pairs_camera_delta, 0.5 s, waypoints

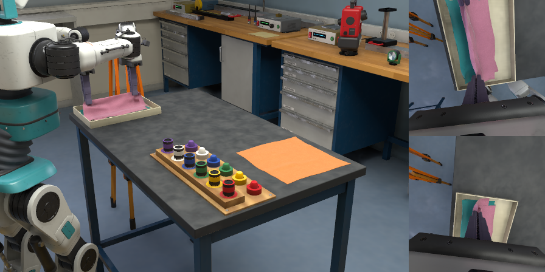R -296 -185 1981, 6 94 33, 53 26 -81, 3. L -465 -140 1883, 5 94 34, 53 26 -81, 3. Base. Camera 628, -2 -92 -39

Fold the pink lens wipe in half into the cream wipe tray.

R: position x=+11 y=-22 z=-29 rotation rx=+1.9 ry=-0.4 rz=+1.1 grip=+2 | L: position x=+11 y=-23 z=-29 rotation rx=+1.3 ry=-0.4 rz=+1.3 grip=+2 | base forward=+0 left=+0 turn_left=+0.0
